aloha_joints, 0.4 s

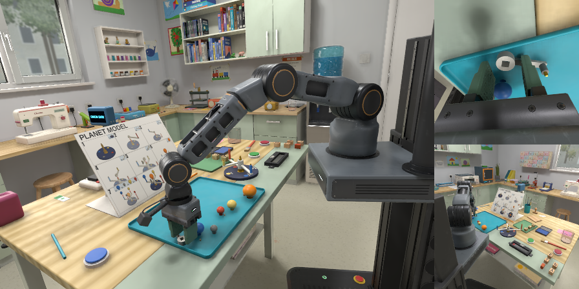R joints -31 68 60 0 52 -31, 564 307 28, 0 0 -100, 89 -46 0, 42. Torso joints 547. Base. Camera 349 844 437, 18 -94 -28, -98 -17 -8
[-0.547, 1.186, 1.052, -0.002, 0.905, -0.548, 0.45, 0.547, 0.000, 0.000, 0.000]

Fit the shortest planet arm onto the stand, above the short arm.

[-0.546, 1.198, 1.046, -0.002, 0.899, -0.549, 0.02, 0.548, 0.000, 0.000, 0.000]
